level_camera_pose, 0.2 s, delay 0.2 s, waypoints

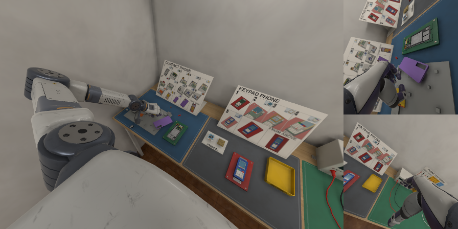R 554 273 -64, 0 100 0, 62 0 78, 96, tips 15 -12 123, 21 106 124, 4 106 125, -13 107 122, -28 104 102. L -116 632 518, -4 94 33, -99 -1 -10, 5, tips 18 -32 106, 18 -62 108, 6 -44 74, -10 -40 66, -22 -39 60. Head 39 50. Camera 1539, 0 77 64, 100 0 0
R638568234500600500562500578096t500500500i500500500m500500500r500500500l500500500 L471658379496594533401499490005t500500500i500500500m500500500r500500500l500500500 E500500

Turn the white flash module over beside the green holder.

R638568234500600500563500578096 L464658382490592538403499477006i501501500m500501499r500500499 E498500
